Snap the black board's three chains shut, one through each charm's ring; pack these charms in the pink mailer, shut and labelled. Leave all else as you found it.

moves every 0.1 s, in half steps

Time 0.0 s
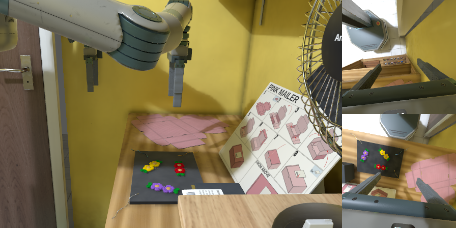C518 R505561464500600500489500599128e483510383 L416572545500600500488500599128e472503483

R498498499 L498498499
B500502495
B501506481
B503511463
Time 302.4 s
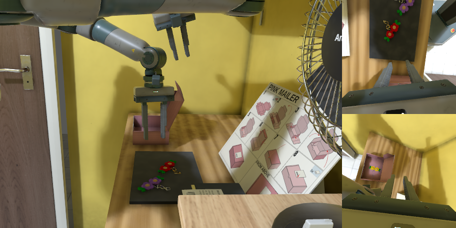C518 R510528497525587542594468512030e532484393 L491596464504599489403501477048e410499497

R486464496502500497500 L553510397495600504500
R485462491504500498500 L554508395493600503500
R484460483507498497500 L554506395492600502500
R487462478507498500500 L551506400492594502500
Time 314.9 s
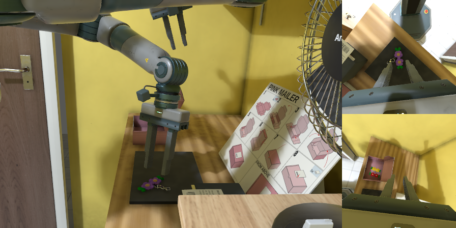C518 R507520493525585546593466511030e533479391 L494598415490599486418500558048e437504473

hold
L498522499500504500500
L497544501500508500500
L496554500
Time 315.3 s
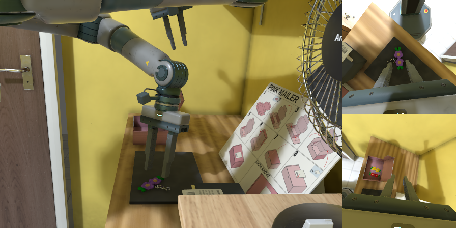C518 R508520493525585546593466511030e533480391 L494601415490598486419500559048e438506472

L494546499
L494530499500502500500
hold
hold
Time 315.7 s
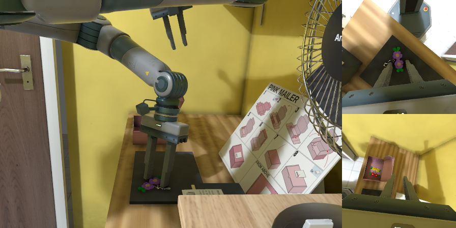C518 R508520493525585546593466511030e533479391 L494607414489598486421500561048e438510471

hold
hold
hold
hold
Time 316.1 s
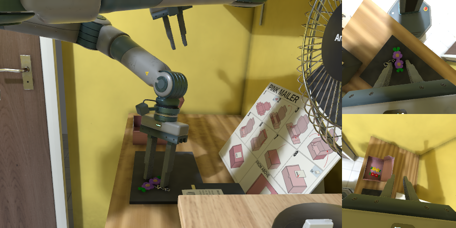C518 R508520493525585546593466511030e533480391 L494607414489598486421500561048e438510471

L498502499500500500497
L498500499
L498498499500500500497
hold
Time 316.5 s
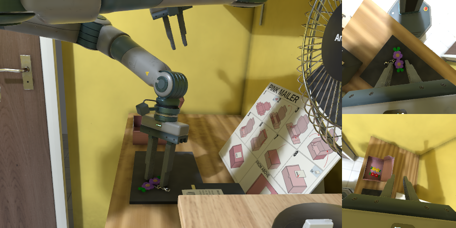C518 R508520493525585546593466511030e533480391 L494607414489598486421500561043e438510471

L496498500500500500497
hold
L496498500500500500497
hold
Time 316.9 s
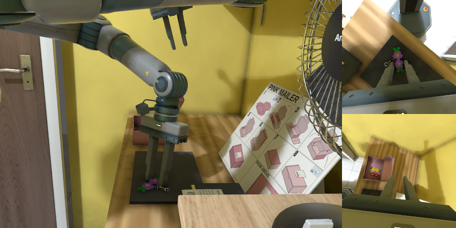C518 R508520493525585546593466511030e533480391 L494607414489598486421500561037e438510471

L497498501500500500497
L497494501
L498470499500500500497
L497444501
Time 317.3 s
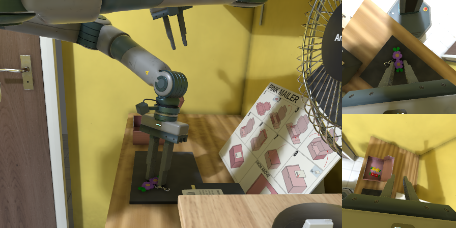C518 R508520493525585546593466511030e533480391 L494606414489598486421500561032e438509471

R496500500 L495436511501492498500
R495500501 L490446524503482499500
R495502504498500499500 L488458535503474499497
R497502505 L488464539504472500496
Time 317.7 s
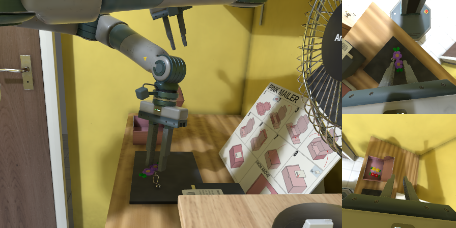C518 R508520493525585546593466511030e533480392 L493597417491599487417500556031e435502475

R497502505 L488468542504470500509
R496502502 L486470543504468500497
R496502502 L485472547505464499500
R496502502 L484472553505460499500e468468534
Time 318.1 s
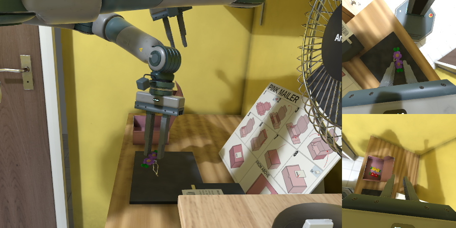C518 R508521494526585545593466511030e532480392 L492592424493599487408499540029e431498481

R497502505499500497500 L481474566505450499496
R497502505 L479476581505440499509
R498502503498500499500 L475480595508430498509
R500500504 L472486604508424498500
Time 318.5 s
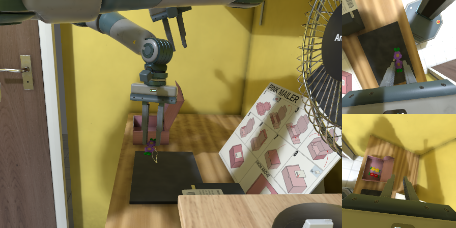C518 R508521495526585545593465512030e532480393 L489588436498599490401499511027e423492488

L472490612507418497500
R499498502 L473494614505416496500
L472494619505412496500
R498496499 L475492623504412493500e427490542
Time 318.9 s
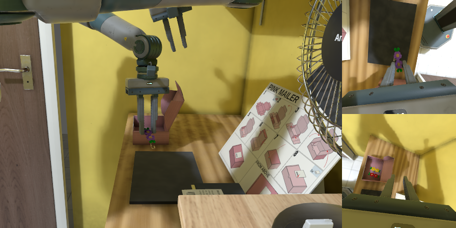C518 R508522496526586545593465512030e531480394 L485587455503600493407501464027e410489497

L476492621503414495500e431488537
L478494613501422494500e439494531
L482496595500436496500e450498524
R498498496 L488498574500450496500
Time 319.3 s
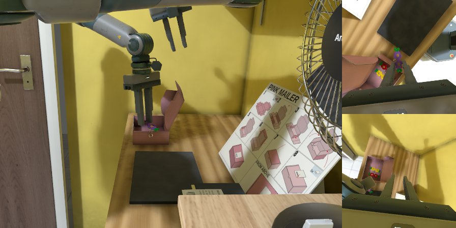C518 R508521496526586545593465512030e531480393 L481586475509600497435504424027e399487503

L491498558499460497500
R499498495 L493500554499464497500
R499498495 L492500563499458497500
R497496493 L492500579499448495500
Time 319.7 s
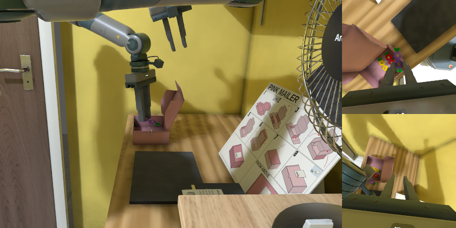C518 R508521496526586545593465512030e532480393 L480586486511599499455504411027e394488505

R496494491 L494502602497434493500
R496492491502500501500 L495504623495422492500
R497490489 L498508634495414490500
R498490487502498501500 L500510631495418490500
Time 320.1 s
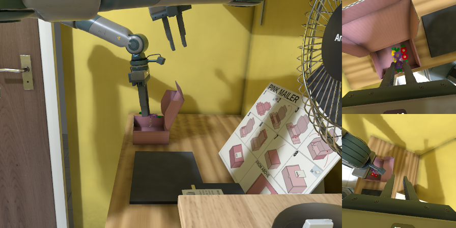C518 R507521495526585545593466511030e532479392 L479587503514599501493502400027e389491507

L499508591497442493500
R500494493 L500502547
L501498514501488498500
hold
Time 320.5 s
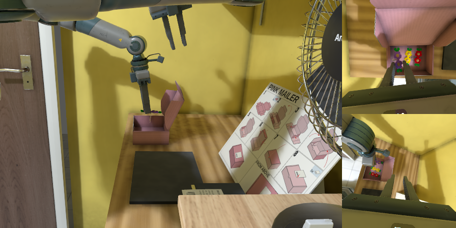C518 R507520494525585546593466512030e533479391 L479588518517599504525500403027e387493508

hold
hold
hold
hold
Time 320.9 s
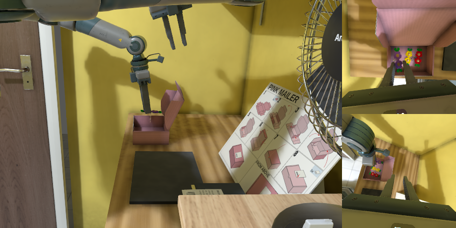C518 R507520494525585545593466512030e533479391 L479588518517598504526500403027e387493508

hold
hold
hold
L499532497e515518495
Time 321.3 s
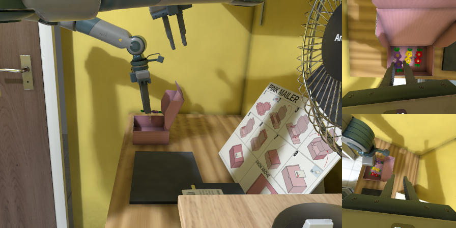C518 R507520494525585545593466512030e533479391 L479588518517598504526500403027e387493508

L500566496
L498590496
L499590497
L498574499
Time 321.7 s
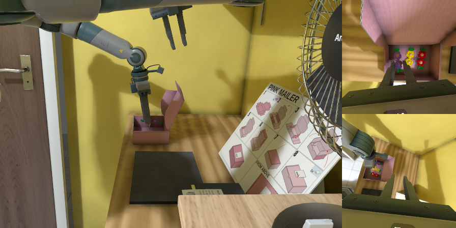C518 R507520494525585545593466512030e533479391 L479601518516599504526500403027e390500507

L499554497
L499530497
L499512497
hold
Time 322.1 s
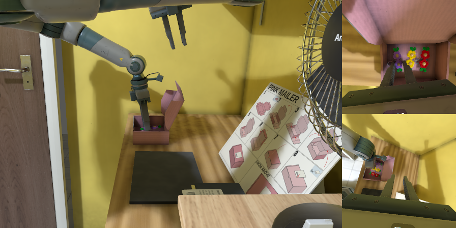C518 R507519493525585546593466512030e533479391 L479607518517598504526500403027e391504506

hold
hold
hold
L498506499502500501514
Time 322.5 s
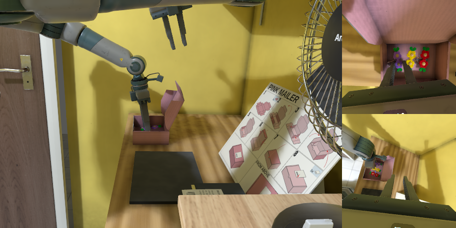C518 R507520493525585545593466512030e533479391 L479607518517598504526499403027e391504506

hold
hold
hold
L498492496
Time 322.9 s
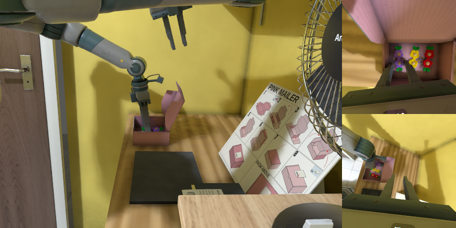C518 R507520494525585545593466512030e533479391 L479609518516599504526500403041e391505506

L498464496
L499428497
L501400498
L499392497
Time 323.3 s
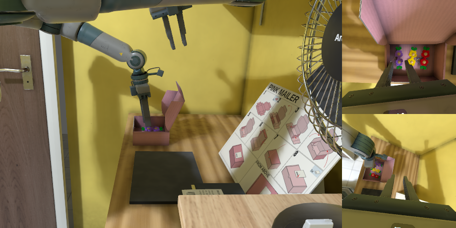C518 R507520494525585545593466512030e533479391 L479600518517598504526500403041e390499507

L497420498
L498454499
hold
hold
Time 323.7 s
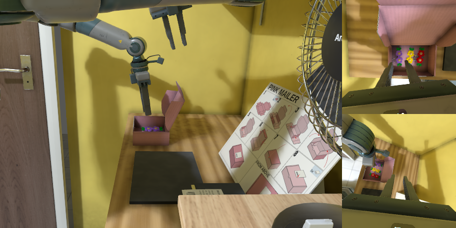C518 R507520493525585545593466512030e533479391 L479590518517599504526500403041e388494508

L499498497
hold
R503516502497488501470 L492500493502502497500
R514554511491462499500 L479502485502504492500e469498509
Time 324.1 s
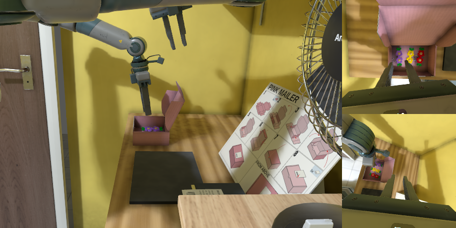C518 R507520494525586546593466514016e533480391 L479590518517598504525500403041e387493508

R525592520486438501500 L466504475501506487500e448494515
R531612526486422501500 L459504471503508483500e436498517
R533616527490416501500 L457504467501508482500
R533616527496414500500 L455506466501510482500
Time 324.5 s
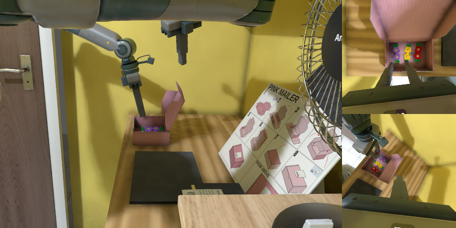C518 R511535497509589544583469546000e536490389 L474590515524597505522500402041e377492511

R532612524502416501500 L458506465501510482500
R529606522506422501500 L461506467503508483500
R526600518511428502500 L464506471502508485500
R521596515513432501500 L467506473501506487500
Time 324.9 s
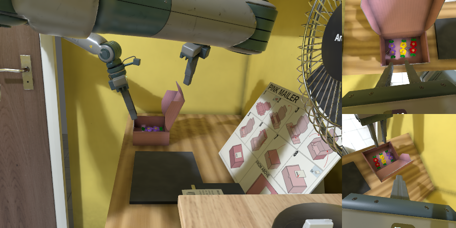C518 R517554502487589543553469579000e535503388 L467592509534594505517500401041e365494512

R513590513515436502500 L469506474501506487500
R504586512516440500500 L471506475503506488500
R491584511518442501500 L472506476503506488500
R476582509521446501500 L471506478503506488500
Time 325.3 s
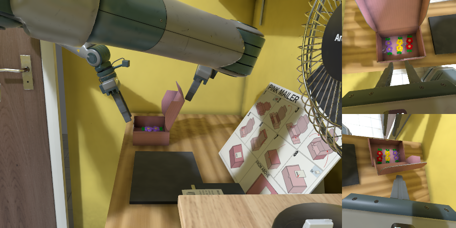C518 R519571505468585542517462591000e531514391 L461593505542591505513500401041e356497513

R473568507518454501500 L476504481502504489500e468512499
R480542502512472500500 L485504486
hold
hold
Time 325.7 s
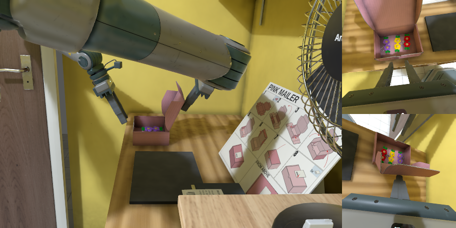C518 R515580506459581541499455589000e527521394 L458594503547588505511500401041e351498513

hold
hold
R499498495
R496500495 L500500496500502500500
R489516503 L510518495
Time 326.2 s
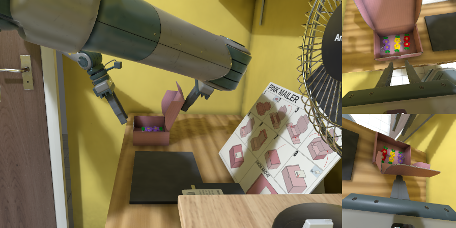C518 R515580506459582541499455589000e527521394 L458594503546588505511500401041e351498513

R481532512 L521536496
R480532514 L529542499
R485518510501500498500 L529534502
R473494498501502494500 L521520501
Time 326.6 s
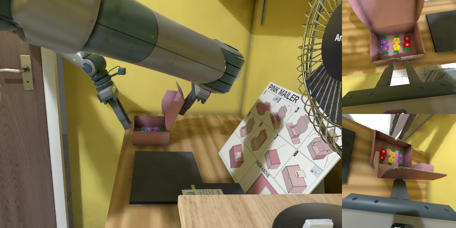C518 R512585508459582541499455589000e524523397 L462601503546589504510499401041e356502512

R456478492502504489500
R439470489504506479500
R430472488503506472500
R426482488503506472500
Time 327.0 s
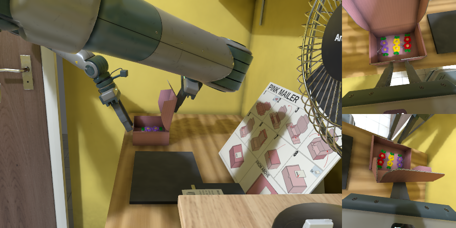C518 R506582507467584542498454589000e528521393 L464602503546588505510500401041e357503512

R425494489504504479500
R427510489
R434520490500500496500
R451516491
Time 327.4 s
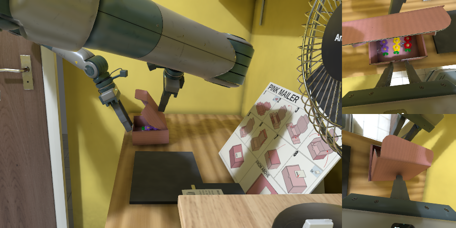C518 R493582506478587545494453588000e528520393 L464602503546588505510500401041e357503512

hold
hold
hold
hold
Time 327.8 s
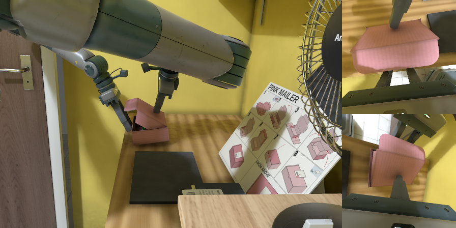C518 R489584506478587544494454588000e527521394 L464602503546588505510500401041e357503512

hold
R490508497
R483518494 L497496498
R478522494 L475484494499500509500
